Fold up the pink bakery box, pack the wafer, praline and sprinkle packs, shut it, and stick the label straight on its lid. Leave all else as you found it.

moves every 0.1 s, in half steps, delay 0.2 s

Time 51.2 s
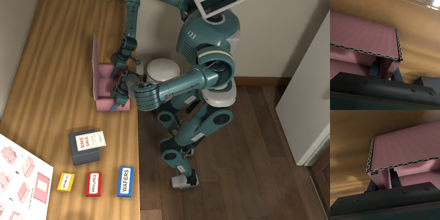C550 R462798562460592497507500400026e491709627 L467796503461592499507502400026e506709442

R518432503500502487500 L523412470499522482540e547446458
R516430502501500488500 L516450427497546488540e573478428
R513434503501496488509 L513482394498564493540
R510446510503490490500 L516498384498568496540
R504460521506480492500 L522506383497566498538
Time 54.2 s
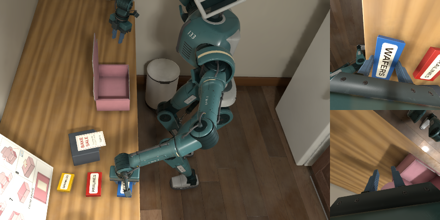C550 R467762586482598498574512434035e510691652 L488801407501598519400500503057e554715409

L500454497
L498406499500498500500
L498406526502486501500
L497432556500474500500
L494460586498462499500
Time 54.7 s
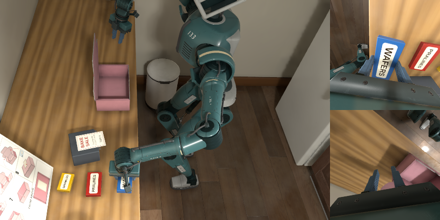C550 R467762586482598498574512434035e510691652 L488788408500598519400500500056e558713409

L495478609501452498500
L491486617501448498500
L487488619500446500500
Re500502500 L483488618500448500500e462484506
Re501494498 L478488617501448498500
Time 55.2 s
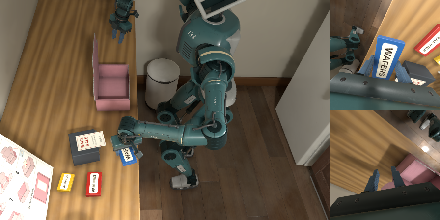C550 R467762586482598498574512434035e510691652 L486780434493598517408500460056e562713408

L472486612500448500500
L469488612500448500500
L469488612500450500500
L471490614500454500500e404470547
L472494615502458501500
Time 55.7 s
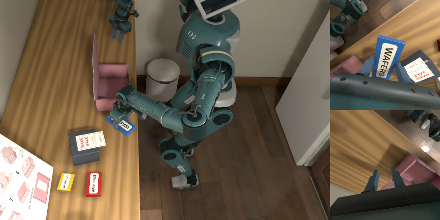C550 R467762586482598498574512434035e510691651 L479776467486598512438501421056e545707412

L474496616502462501500
L478500617500464500500
L480502618500468500500e409486592
L481504617502472501500e420490598
L483504618502472501500e431498601
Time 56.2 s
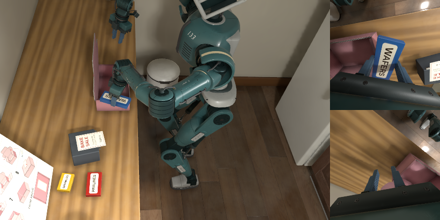C550 R467762586482598498574512434035e511691651 L472775499484598506471501404056e517702430

L484504616502472501500e441502603
L484504616502472501500e450504608
L486502607502476501500e463504605
L487504593500478500500
L490502563500486500500
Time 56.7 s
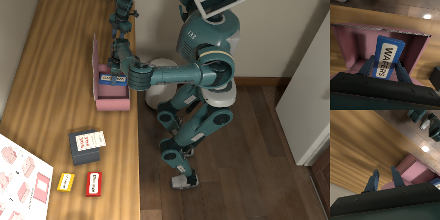C550 R467762586482598498574512434035e510690651 L467777532483598502497502400056e498701459

L496500532502494501500
L499500512502496501500
hold
hold
hold
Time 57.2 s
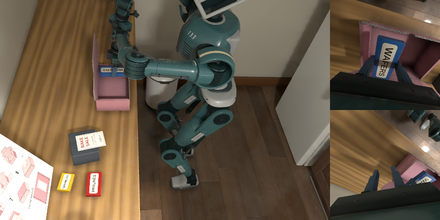C550 R467762586482598498574512434035e510691651 L465777544483598501507502400056e494703475

hold
hold
L496530495
L494564491
L498578493
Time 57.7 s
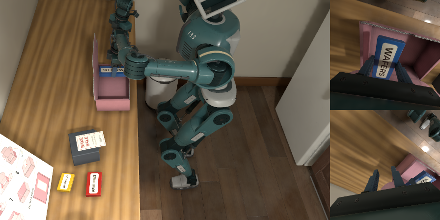C550 R467762586482598498574512434035e510691651 L465778544482598501507502400056e494703475

L500576497e496540512
L500562500e496532515
L500548500e500522507
L500530500e500514503
L500516500500500500512
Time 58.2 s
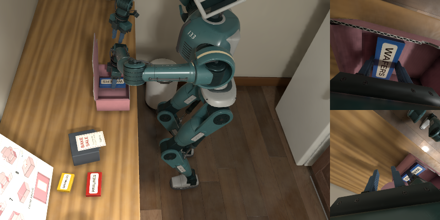C550 R467762586482598498574512434035e510691651 L464797543483599500508502400056e493713476

L500510500
hold
hold
hold
hold
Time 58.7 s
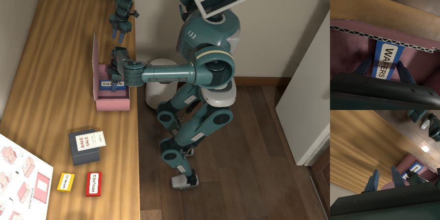C550 R467762586482598498574512434035e510690651 L464801543483599500508502400068e493716477

hold
L504446501
L510394497
L515388484500504500500e510428460
L518408463500510500520
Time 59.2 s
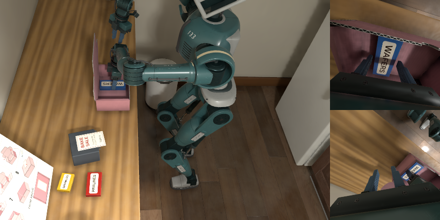C550 R467763586482598498574512434035e510690651 L465793543483598500508502400068e493713476

L516444427500516500500
L513476391501522498500
L513492374501526498500e550490382
L513496371498528499500
L512494373498528499500
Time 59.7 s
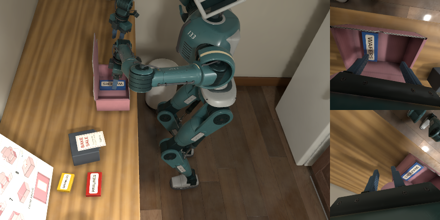C550 R467762586482598498574512434035e510691651 L469776527482598503496502400088e499701457

L511496370498528499500
L507496372500530500500e590508405
L503494374500534500500e590510422
L496490376498538499500e588512434
L489488376498542499500e579514450
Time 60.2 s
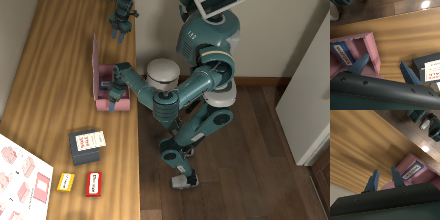C550 R467762586482598498574512434035e510691651 L472775488483598508465502406088e521702427

L482488375500546500500e566518463
L475488378500548500500e545514477
L474494379500548500500e531510486
L473502381500550500500e512508494
L474512382499550502500e494510501
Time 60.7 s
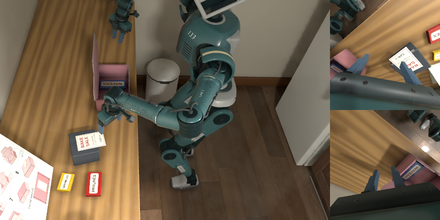C550 R467762586482598498574512434035e510691651 L468771453487598515430502428088e541706414

L474522382499550502500e484512505
L473532384499548502500e467512513
L474538387499548502500
L476538396499544502500
L478534410499538502500
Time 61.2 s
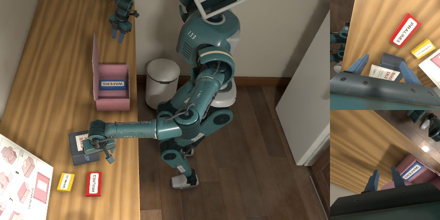C550 R467762586482598498574512434035e510691651 L462776423494598519407501463088e539709414

L485524438497526500500
L491514466497516500500
L495506486
L498504496
hold
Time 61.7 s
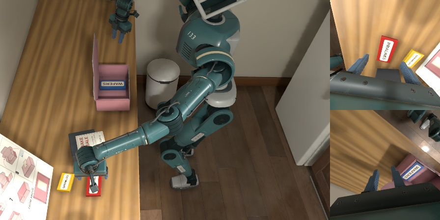C550 R467762586482598498574512434035e511691651 L458784402499598520400500493088e525715422

hold
L498540503500502500494
L498576503500504500500
L498578503
L498558503499500502462
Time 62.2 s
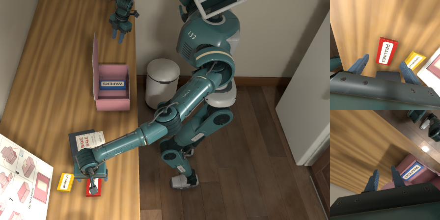C550 R467762586482598498574512434035e511691651 L458787402499598519400500494087e524718423

L500534503
L499518502
hold
hold
hold
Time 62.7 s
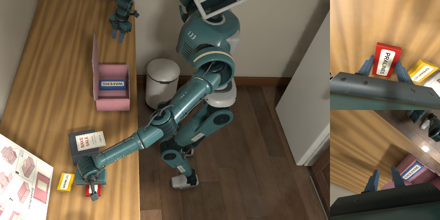C550 R467762586482598498574512434035e511691651 L457801402499598519400500494058e521726427

L501450496e509464484
L500398493e525436474
Re500498500 L505382504500494500500e533434470
L507400523501488498500e539446472
L514428551501476498500e551458466
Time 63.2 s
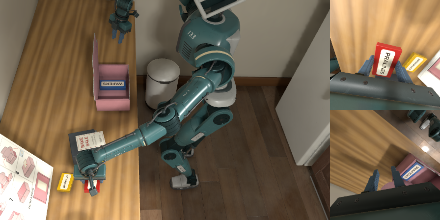C550 R467762586482598498574512434035e510690651 L457790401498598518400499495057e523718424

L519452580501466498500e561468466
L525472602501460498500e559476472
L524484617500454500500
L526492621501452498500
L526496621501452498500
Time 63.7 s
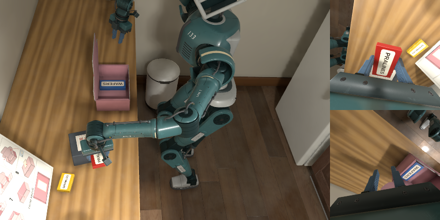C550 R467762586482598498574512434035e510691651 L462772422493598517406500465057e538707415

L526502621501452498500
L525506622500452500500
L525510622500452500500e472484514
L523512618501452498500
L517512619503452500500
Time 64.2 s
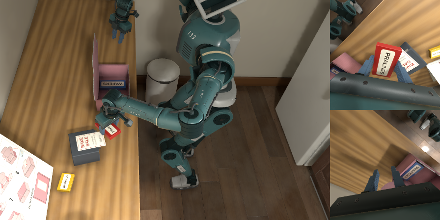C550 R467762586482598498574512434035e510691651 L469772456487598513432500427057e542706414

L510514621502452501500
L503512621500454500500e415478561
L496510620500456500500
L486508620500458500500
L482508619503460500500
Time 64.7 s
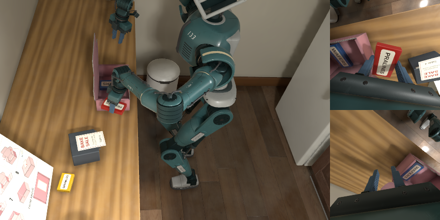C550 R467763586482598498574512434035e510691651 L471775489483598506470501405057e524701424

L481506614502462501500e428494601
L483504598502466501500
L489502564502478501500
L493502532500488500500
L496500512
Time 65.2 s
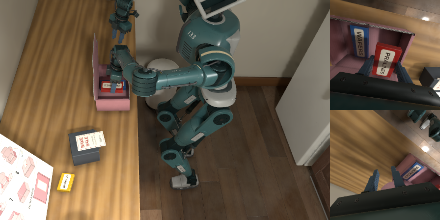C550 R467762586482598498574512434035e510690651 L467777519482598501504502400057e502699451

hold
L500500500502500501500
hold
hold
L500532500
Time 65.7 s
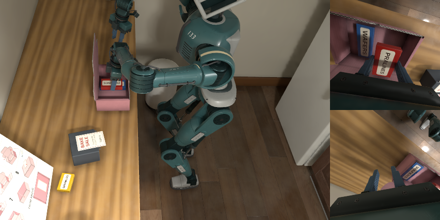C550 R467762586482598498574512434035e510691651 L466777522482598501507502400057e500700455

L499564502
L499578502e489538514
L500574500500500500500e491534516
L501562498
L500546500
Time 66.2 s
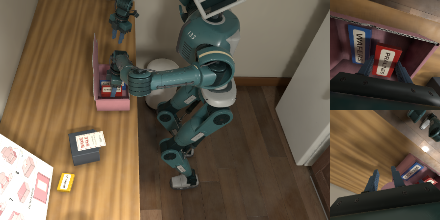C550 R467763586482598498574512434035e510691651 L466791522482598501507502400057e498706457

L500532500
L500518500500500500512
L502510501
hold
hold
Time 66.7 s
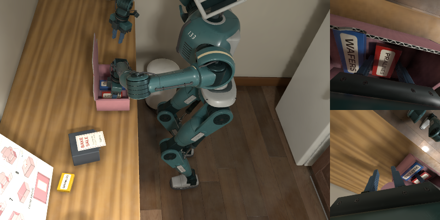C550 R467762586482598498574512434035e511691651 L466800522482598500508502400060e497713459

hold
hold
L504450498
L508398496e513438477
L513388487e520428467
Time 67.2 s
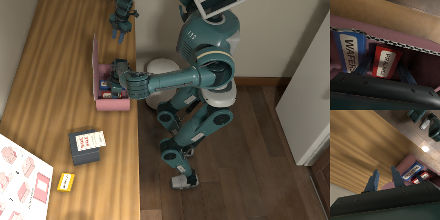C550 R467763586482598498574512434035e510691651 L466800522483599500508501400069e497713459

L517408468499502502532
L517442432499502504500
L514472400501502506500
L512488383501502506500
L510492379499504504500e583500402
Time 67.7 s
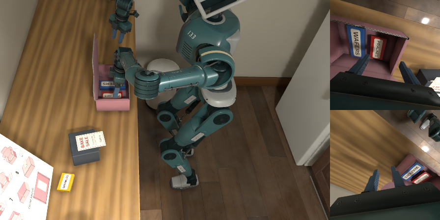C550 R467763586482598498574512434035e510690651 L470776511480598501506502400088e504699447

L500490379498504506500e586500417
L489484383500504507500
L476480386500504507500
L467476389500502507500
L455472390500502507500
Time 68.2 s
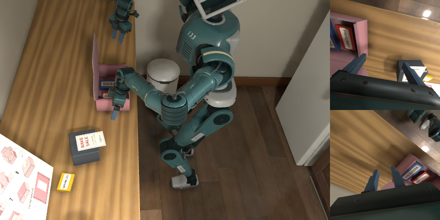C550 R467762586482598498574512434035e511691651 L470773478473596502502503400101e527700422

L447468394500504507500e540502480
L445466395498504509500e527500488
L445470395498504509500e519502492
L445480397500504507500e508504496
L447492401500504507500e497506500
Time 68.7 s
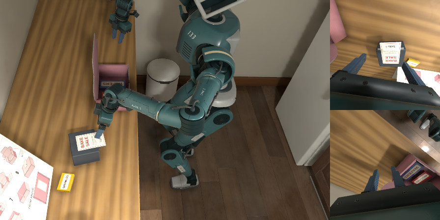C550 R467762586482598498574512434035e510690651 L457764448466594503499502400101e542703414

L449512405498504509500e488512503
L451534407498502509500e480514507
L453554414500502507500
L456568419500504507500
L460572427500504507500
